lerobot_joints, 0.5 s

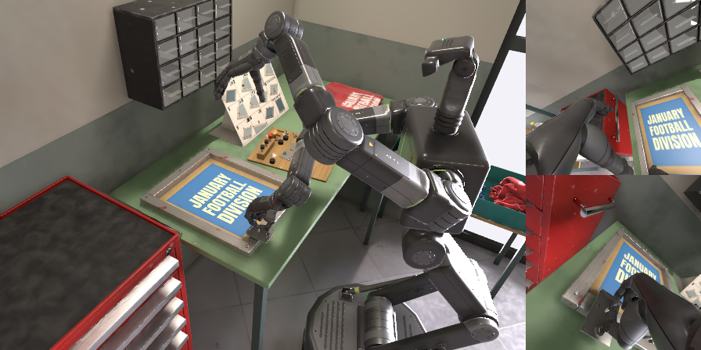R joints 78 -3 -95 83 41 -95 107, 479 89 51, 0 0 -100, 94 -34 0, 0, tips 17 34 107, 19 55 108, 6 44 67, -10 42 60, -21 41 54. L joints 123 10 -81 62 -99 94 -128, 559 18 475, 0 0 -100, -100 0 0, 96, tips 15 12 123, 21 -106 124, 4 -106 125, -13 -107 122, -28 -104 102. Torso joints 287. Base. Camera 336 986 975, 12 -78 -61, -98 -19 5
{"right_j1.pos": 78.2, "right_j2.pos": -2.5, "right_j3.pos": -95.1, "right_j4.pos": 83.1, "right_j5.pos": 40.7, "right_j6.pos": -95.4, "right_j7.pos": 107.3, "right_grip.pos": 0, "right_thumb_x.pos": 17.2, "right_thumb_y.pos": 34.3, "right_thumb_z.pos": 106.8, "right_index_x.pos": 18.6, "right_index_y.pos": 55.2, "right_index_z.pos": 108.0, "right_middle_x.pos": 6.4, "right_middle_y.pos": 43.5, "right_middle_z.pos": 67.2, "right_ring_x.pos": -9.6, "right_ring_y.pos": 41.9, "right_ring_z.pos": 60.1, "right_little_x.pos": -21.4, "right_little_y.pos": 40.7, "right_little_z.pos": 54.1, "left_j1.pos": 123.2, "left_j2.pos": 9.6, "left_j3.pos": -80.7, "left_j4.pos": 62.4, "left_j5.pos": -99.4, "left_j6.pos": 94.2, "left_j7.pos": -128.1, "left_grip.pos": 100, "left_thumb_x.pos": 15.0, "left_thumb_y.pos": 12.0, "left_thumb_z.pos": 123.1, "left_index_x.pos": 21.1, "left_index_y.pos": -105.6, "left_index_z.pos": 124.2, "left_middle_x.pos": 3.9, "left_middle_y.pos": -106.2, "left_middle_z.pos": 125.3, "left_ring_x.pos": -12.6, "left_ring_y.pos": -106.9, "left_ring_z.pos": 121.5, "left_little_x.pos": -28.2, "left_little_y.pos": -104.4, "left_little_z.pos": 102.2, "t1.pos": 286.9, "forward.pos": 0.0, "left.pos": 0.0, "turn_left.pos": 0.0}

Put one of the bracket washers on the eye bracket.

{"right_j1.pos": 77.2, "right_j2.pos": -2.6, "right_j3.pos": -94.8, "right_j4.pos": 82.9, "right_j5.pos": 39.6, "right_j6.pos": -95.4, "right_j7.pos": 107.1, "right_grip.pos": 0, "right_thumb_x.pos": 17.4, "right_thumb_y.pos": 37.5, "right_thumb_z.pos": 105.5, "right_index_x.pos": 19.3, "right_index_y.pos": 51.9, "right_index_z.pos": 106.2, "right_middle_x.pos": 6.4, "right_middle_y.pos": 43.6, "right_middle_z.pos": 67.0, "right_ring_x.pos": -9.7, "right_ring_y.pos": 41.9, "right_ring_z.pos": 59.8, "right_little_x.pos": -21.2, "right_little_y.pos": 40.7, "right_little_z.pos": 53.6, "left_j1.pos": 123.1, "left_j2.pos": 9.6, "left_j3.pos": -80.7, "left_j4.pos": 62.5, "left_j5.pos": -99.4, "left_j6.pos": 94.2, "left_j7.pos": -128.0, "left_grip.pos": 100, "left_thumb_x.pos": 15.0, "left_thumb_y.pos": 12.0, "left_thumb_z.pos": 123.1, "left_index_x.pos": 21.1, "left_index_y.pos": -105.6, "left_index_z.pos": 124.2, "left_middle_x.pos": 3.9, "left_middle_y.pos": -106.2, "left_middle_z.pos": 125.3, "left_ring_x.pos": -12.6, "left_ring_y.pos": -106.9, "left_ring_z.pos": 121.5, "left_little_x.pos": -28.2, "left_little_y.pos": -104.4, "left_little_z.pos": 102.2, "t1.pos": 287.3, "forward.pos": 0.1, "left.pos": 0.0, "turn_left.pos": 0.0}
